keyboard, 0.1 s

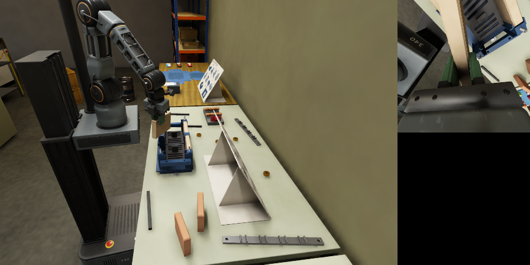R -173 440 847, 0 99 13, 92 5 -39, 22. Base. Camera 682, 1 51 86, 100 -2 0

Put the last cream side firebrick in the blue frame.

> d1 r1 s2 q4 x21
